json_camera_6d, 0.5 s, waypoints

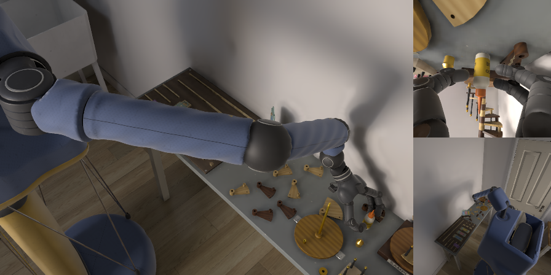R 546 281 1306, 54 83 15, 71 -54 44, 46, tips 0 -35 159, 15 33 160, -15 33 160. Base. Camera 2033, -5 -66 -75
{"arm": {"position": [0.546, 0.281, 1.306], "rotation": [-0.452, 0.128, 0.883, 0.713, -0.543, 0.444], "gripper": 0.046, "thumb": [0.000, -0.035, 0.159], "index": [0.015, 0.033, 0.160], "middle": [-0.015, 0.033, 0.160]}, "base": [0.000, 0.000, 0.000]}

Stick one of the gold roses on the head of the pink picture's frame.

{"arm": {"position": [0.527, 0.249, 1.300], "rotation": [-0.452, 0.128, 0.883, 0.713, -0.543, 0.444], "gripper": 0.046, "thumb": [0.000, -0.036, 0.159], "index": [0.015, 0.033, 0.160], "middle": [-0.015, 0.034, 0.160]}, "base": [0.000, 0.000, 0.000]}
